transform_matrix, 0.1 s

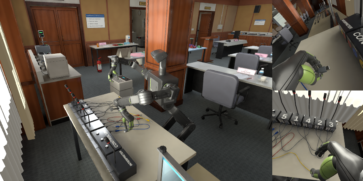R 383 -342 1078, -34 36 -87, 93 0 -37, 44, tips 15 17 124, 24 76 125, 7 77 125, -10 41 66, -21 39 60. L 427 230 870, 7 17 -98, 57 -81 -10, 9, tips 15 -35 124, 24 -60 126, 6 -58 125, -10 -43 56, -22 -42 51. Base. Camera 709 1196 1642, -31 -86 -40, -94 34 0
right matrix: 0.137 0.930 -0.342 0.383 0.932 -0.004 0.362 -0.342 0.335 -0.368 -0.867 1.078; gripper: 0.044; thumb: 0.015 0.017 0.124; index: 0.024 0.076 0.125; middle: 0.007 0.077 0.125; ring: -0.010 0.041 0.066; little: -0.021 0.039 0.060
left matrix: 0.816 0.574 0.071 0.427 0.558 -0.813 0.169 0.230 0.155 -0.099 -0.983 0.870; gripper: 0.009; thumb: 0.015 -0.035 0.124; index: 0.024 -0.060 0.126; middle: 0.006 -0.058 0.125; ring: -0.010 -0.043 0.056; little: -0.022 -0.042 0.051
base: 0.000 0.000 0.000

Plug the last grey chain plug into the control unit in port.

right matrix: 0.136 0.930 -0.341 0.383 0.933 -0.004 0.361 -0.341 0.334 -0.367 -0.868 1.078; gripper: 0.045; middle: 0.006 0.077 0.125
left matrix: 0.883 0.460 0.090 0.454 0.443 -0.882 0.163 0.208 0.155 -0.105 -0.982 0.855; gripper: 0.000; thumb: 0.017 -0.052 0.119; index: 0.022 -0.052 0.123; middle: 0.006 -0.052 0.122; ring: -0.010 -0.042 0.056; little: -0.021 -0.041 0.052
